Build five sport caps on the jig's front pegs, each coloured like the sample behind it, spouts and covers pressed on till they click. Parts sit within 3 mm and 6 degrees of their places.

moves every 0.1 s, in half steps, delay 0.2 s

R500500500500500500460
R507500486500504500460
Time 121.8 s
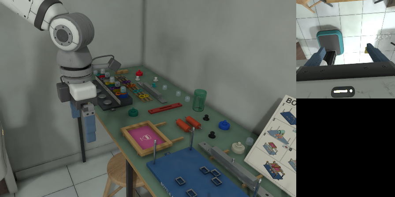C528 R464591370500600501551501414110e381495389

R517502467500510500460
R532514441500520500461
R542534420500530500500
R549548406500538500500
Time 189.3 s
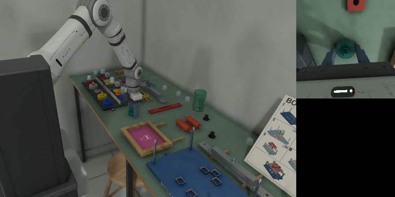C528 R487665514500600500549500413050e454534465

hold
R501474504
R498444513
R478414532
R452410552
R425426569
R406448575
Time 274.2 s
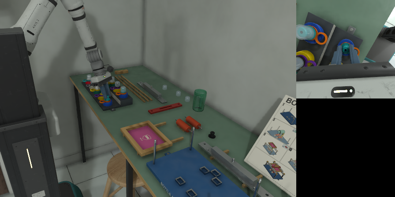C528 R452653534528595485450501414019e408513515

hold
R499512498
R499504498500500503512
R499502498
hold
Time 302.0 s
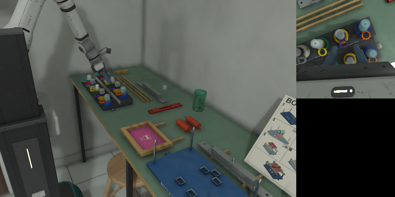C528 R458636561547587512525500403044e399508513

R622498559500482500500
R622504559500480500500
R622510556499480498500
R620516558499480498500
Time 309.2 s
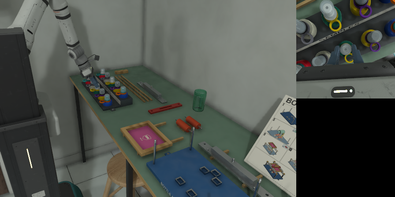C528 R431652571545589508517500402038e389515530

R500476500501498502500
R499454498501492504540
R495440491499482508540
R490440485496474514540
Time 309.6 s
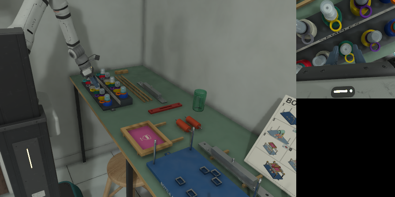C528 R432649571544590509518500402037e388512526

R489448483495472515540
R491454487495472512540
R492458488495472512540
R493456485492472512536
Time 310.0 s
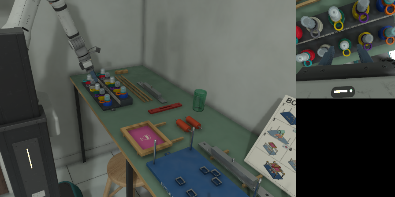C528 R429638568533593513535500406069e386504514

R491452484490470513500
R487448482489468515500
R486448483490470513500
R489454483493478511500
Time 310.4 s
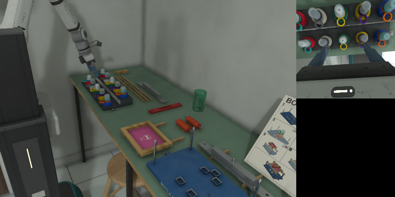C528 R427628565521597513553500415105e384499504

R494472490495488507500
R497490497
hold
hold
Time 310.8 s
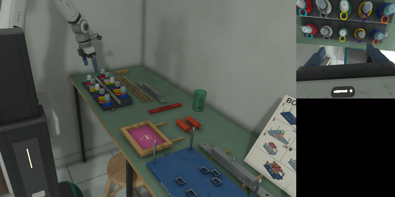C528 R425620562513598512564501423110e382497499

hold
hold
hold
hold
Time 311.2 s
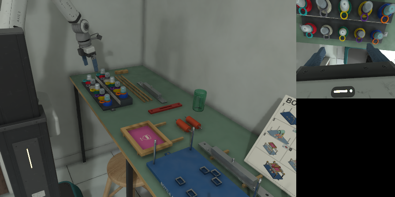C528 R425621563513599511564501423110e382497499

hold
hold
hold
hold
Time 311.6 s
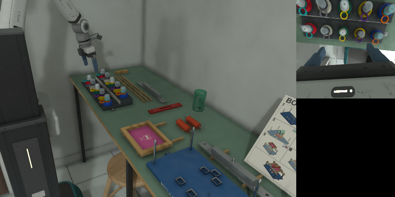C528 R425621563513599511564501423110e382497499

hold
hold
hold
hold
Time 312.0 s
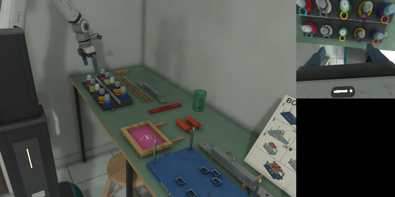C528 R425621563513599511564501423110e382497499

done
